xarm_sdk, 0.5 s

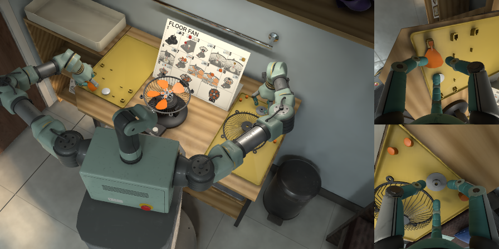R 584 -456 830, 0 0 -100, -17 -99 0, 50, tips 0 -33 147, 29 16 146, -28 16 147. L 545 369 834, 34 -10 -93, 94 6 34, 41, tips 0 29 147, 25 -15 146, -25 -14 147. Base. Camera -461 -213 2167, 54 6 -84, 18 -98 5
right.set_servo_cartesian([584.4, -455.9, 830.4, 180.0, 0.1, -9.6])
right.set_gripper_position(298)
right.move_thumb(0.0, -33.0, 146.6)
right.move_index(28.6, 16.3, 146.1)
right.move_middle(-28.4, 16.4, 146.6)
left.set_servo_cartesian([545.4, 368.5, 834.2, 160.2, 6.8, 91.4])
left.set_gripper_position(248)
left.move_thumb(0.0, 28.9, 146.9)
left.move_index(24.7, -14.5, 146.5)
left.move_middle(-24.7, -14.4, 146.7)
base.move(0.0, 0.0, 0.0)

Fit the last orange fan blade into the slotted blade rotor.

right.set_servo_cartesian([584.5, -456.2, 830.1, 180.1, 0.2, -9.6])
right.set_gripper_position(301)
right.move_thumb(0.0, -33.6, 146.9)
right.move_index(28.7, 16.3, 146.0)
right.move_middle(-29.0, 16.6, 146.4)
left.set_servo_cartesian([546.7, 372.0, 829.7, 159.5, 6.8, 90.8])
left.set_gripper_position(251)
left.move_thumb(0.0, 29.2, 147.0)
left.move_index(24.7, -15.1, 146.8)
left.move_middle(-25.3, -15.0, 147.1)
